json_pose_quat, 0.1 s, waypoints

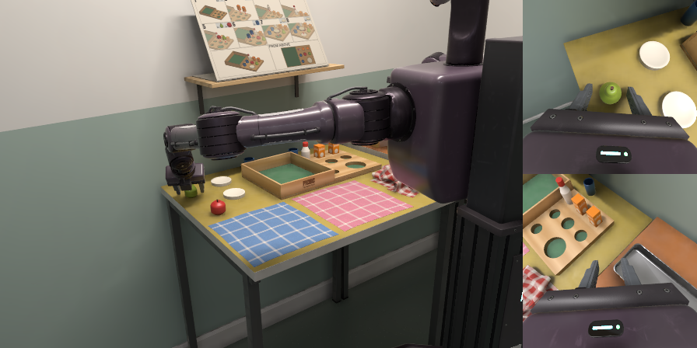R 657 -200 117, 32 56 -76, 87 -49 1, 41. L 574 544 26, 62 -16 -77, -24 -97 0, 64. Base. Camera -700 697 539, 89 -28 -35, -31 -95 -6
{"right": {"position": [0.657, -0.200, 0.117], "rotation": [0.171, -0.810, -0.477, -0.297], "gripper": 0.041}, "left": {"position": [0.574, 0.544, 0.026], "rotation": [0.043, 0.932, -0.115, 0.340], "gripper": 0.064}, "base": [0.000, 0.000, 0.000]}

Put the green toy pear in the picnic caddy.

{"right": {"position": [0.657, -0.201, 0.117], "rotation": [0.174, -0.810, -0.474, -0.297]}, "left": {"rotation": [0.045, 0.932, -0.119, 0.340], "gripper": 0.046}, "base": [0.001, -0.001, 0.000]}
